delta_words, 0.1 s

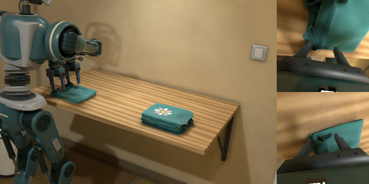R -365 687 1958, 18 98 -9, 85 -20 -49, 75. L -434 689 1837, 17 98 -9, 86 -19 -48, 75. Base. Camera 1544, 2 35 94, 100 -7 0

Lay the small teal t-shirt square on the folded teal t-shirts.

R right 3 up 1 near 2 tipaway 1 tipleft 2 L right 2 up 1 near 1 tipaway 1 tipleft 2
